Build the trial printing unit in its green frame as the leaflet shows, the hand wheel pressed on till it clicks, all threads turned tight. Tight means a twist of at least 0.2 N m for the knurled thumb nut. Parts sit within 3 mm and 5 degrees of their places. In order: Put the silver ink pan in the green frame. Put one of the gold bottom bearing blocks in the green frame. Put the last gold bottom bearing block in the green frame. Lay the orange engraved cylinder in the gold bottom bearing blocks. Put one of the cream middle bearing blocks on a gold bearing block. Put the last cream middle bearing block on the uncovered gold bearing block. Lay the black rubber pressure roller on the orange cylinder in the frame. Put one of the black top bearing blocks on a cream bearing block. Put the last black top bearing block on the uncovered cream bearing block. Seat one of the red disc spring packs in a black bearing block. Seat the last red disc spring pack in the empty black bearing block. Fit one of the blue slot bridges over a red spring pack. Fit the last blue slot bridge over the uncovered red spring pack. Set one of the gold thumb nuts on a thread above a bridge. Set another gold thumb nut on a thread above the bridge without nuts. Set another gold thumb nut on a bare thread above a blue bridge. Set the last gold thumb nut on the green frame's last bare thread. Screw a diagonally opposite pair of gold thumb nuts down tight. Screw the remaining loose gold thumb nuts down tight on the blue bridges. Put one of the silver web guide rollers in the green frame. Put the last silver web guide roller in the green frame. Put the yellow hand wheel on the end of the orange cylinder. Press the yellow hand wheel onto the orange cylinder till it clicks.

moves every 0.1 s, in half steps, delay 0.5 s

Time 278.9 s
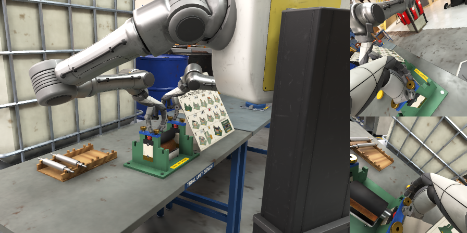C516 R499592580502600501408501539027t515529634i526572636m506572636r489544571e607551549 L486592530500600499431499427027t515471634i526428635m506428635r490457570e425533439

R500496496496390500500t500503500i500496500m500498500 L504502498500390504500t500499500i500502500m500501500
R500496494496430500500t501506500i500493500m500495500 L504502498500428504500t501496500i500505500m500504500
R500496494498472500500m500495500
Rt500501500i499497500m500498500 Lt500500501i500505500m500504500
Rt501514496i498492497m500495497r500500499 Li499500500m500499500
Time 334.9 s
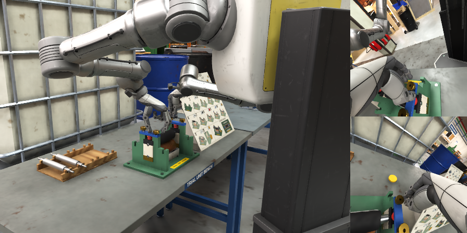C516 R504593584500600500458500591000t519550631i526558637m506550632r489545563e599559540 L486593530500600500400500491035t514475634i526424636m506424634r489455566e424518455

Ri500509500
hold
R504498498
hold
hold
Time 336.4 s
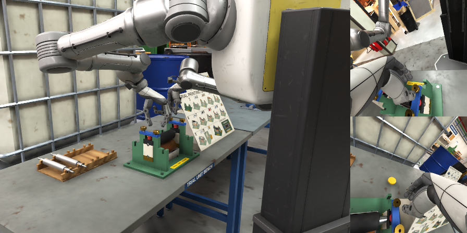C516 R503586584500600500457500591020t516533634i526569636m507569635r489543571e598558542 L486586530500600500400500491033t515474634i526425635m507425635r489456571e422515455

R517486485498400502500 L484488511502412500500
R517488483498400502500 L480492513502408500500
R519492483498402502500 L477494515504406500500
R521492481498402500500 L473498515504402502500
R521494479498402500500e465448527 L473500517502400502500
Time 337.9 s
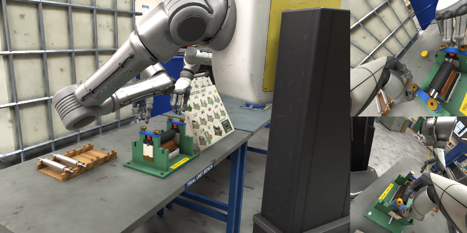C516 R512583574499600501454500411034t515526634i526576636m507576635r489543571e600526564 L473584538501600500559500419033t515474634i526424635m507425635r489456571e439552445

R502524496 L502512498
R502518498 L504504500500500500500
R504512500
L502498498
hold
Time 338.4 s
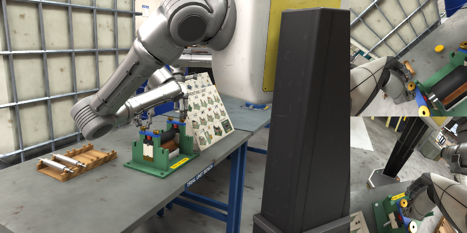C516 R513588572499600500511500401034t515526634i526576636m507576635r489543571e583523560 L472591539500600500579500439033t515474634i526424635m507425635r489456571e447559449

R502498496
hold
hold
hold
hold
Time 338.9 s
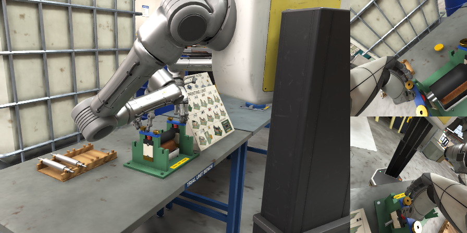C516 R513593572500600500513500401034t515526634i526576636m507576635r489543571e581525559 L472593539500600500579500439033t515474634i526424635m507425635r489456571e448560448

R502498496
hold
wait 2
Le508504502
Le528524497
Le546540494
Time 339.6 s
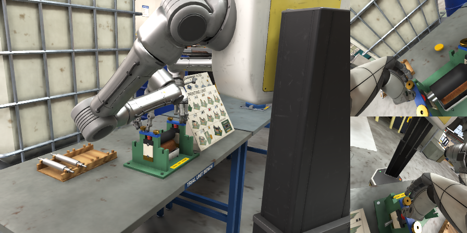C516 R513593572500600500513501401034t515526634i526576636m507576635r489543571e581525559 L472593539500600500579500439033t515474634i526424635m507425635r489456571e448560448

Le548540494
hold
hold
hold
Rt500502500i500497500m500498500 Lt500499501i500503500m500501501
Rt501506500i500494500m500495500 Lt501495501i500506500m500505501
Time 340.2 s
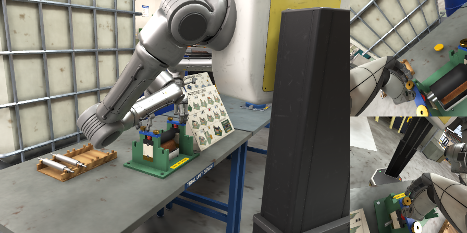C516 R513593572500600500513500401034t515526634i526576636m507576635r489543571e581525559 L472593539500600500579500439033t515474634i526424635m507425635r489456571e453564447

Rt501509500m500491500 Lt501492500i500506500m500508500
Rt501504500i500494499m500496500 Lt501494500i500506500m500506500
Rt500499500i500494500m500495500 Lt501495500i500506500m500506500
Rt500502499i500498499m500499499 Lt501493498i499503499m500502499
Rt502520494i498491497m499491497r500500498 Lt502481494i498507497m500507496r500500497
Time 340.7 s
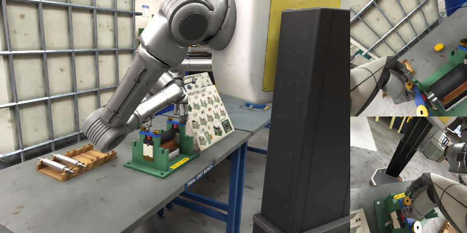C516 R513593572500600500513500401032t515527634i526574636m507575635r489543571e581525559 L472593539500600500579500439032t515474634i526426636m507425635r489456571e456567446

Rt503530489i498487495m499488494r500500497 Lt502476491i498509496m499509495
R502498498500514500500t502522493i498490497m500492497r500500497 L502498500500514500500t502477492r500500497
R502496498500554500500t502523492i498489496m500492496r500500497e546510513 L500496500500558500500t502474490i498511496m499511495r500500497
R504496498498594500500t502527490i497486495m500490495r500500497 L500496500500600500500t503469487i498514495m500513494r500500497
R504496498498614500500t503531488i498485495m499488495r500500497 L500496500500622500500t503467485i498514495m500513494r500500497
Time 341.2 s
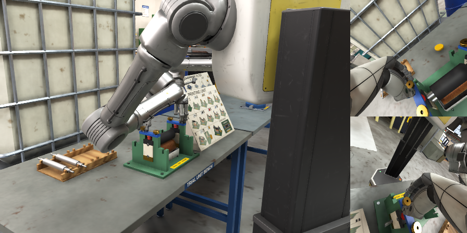C516 R513593572500600500513501401021t515530634i526568635m507567635r489543571e581525559 L472593539500600500579500439020t515468635i526432636m507432636r489456571e456567446

R504496500500618502500t503533486i498484494m499487494r500500497 L500496500500626498500t503467486r500499497
R504498498500618502500t504536484i498483494m499486494r500501497 L502496500502624498500t503468486r500499497
R504498498500616502500t503534485i497484494m500487494r500501497 L502496500502622496500t503469487r500499497
R504498496500610504500t502531487i497485494m500489494r500501497 L500496500500616496500t502470488i498512496m500512495r500499497
R504496496500604504500t502528489i496486495m501490496r500501498 L500496500500612496500t502471488m500511495
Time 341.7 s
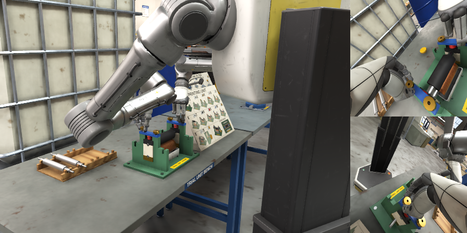C516 R513593572501600500469501405017t516533634i525567635m507565634r489543566e591528561 L472593539499600499543499410017t516466634i525433634m506434634r489456566e447561440

R502496494500600504500t501526490i497487495m500491496 L500496500500608498500t502472489i498511496r500499499
R502496494502602504500t501524491m500491496r500502499 L500494500500608498500t501473490m500510496r500499499e505454588
R500496494502606502500t501523492i498488496m500491496 L502494500498612498500t501475490i498511496
R498496496502612500500t501522492 L502494500498618498500t501475490
R498496496502616500500t500522492m500492496 L504496500498624498500t501475490
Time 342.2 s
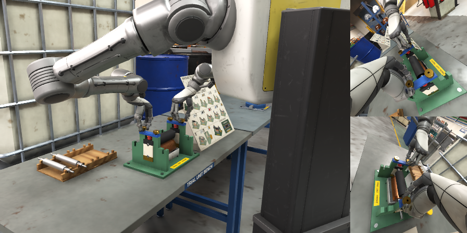C516 R513593572502600500403502475015t516534633i527567635m506565633r489544562e619539558 L472593538498600499442498419016t516466634i526433634m506434634r489455561e424532438

R498496496504618500500t501523492 L504496500498626500500t501475490i498512496m500511495
R498496496504616498500t501523491 L504494500496626500500t501474490i498513496m500512495e564490616
R498496496504616498500t501524491 L504494498496624502500t501474490i498512496
R498496496502590498500t500512497i499495499m500496499 L504494498496594502500t500487496i499506498m500506498
R498494496502546498500t500501500i500501500m500500501 L504494498498548502500t500499500i500499500m499500500
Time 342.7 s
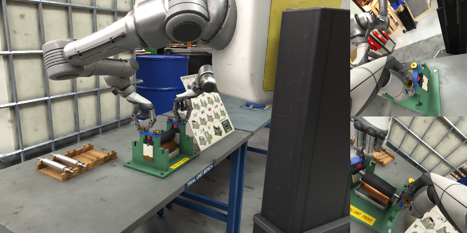C516 R513593572501600498422502563016t516533634i526567635m506565634r489547560e620558543 L472593539499600501400499505017t516465633i526433635m506433635r489454560e425520459

Rt500499500m500501500 Lt500501500m500499500
R500496498i500501500 Li500499500
Rt500499500m500500499 Lt500500499i500499500m500499500
Rt500499500i500501500m500501500 Lt500500499i500498500m500498500
Rt500498500i500502500m500502500 Lt500501500m500498500
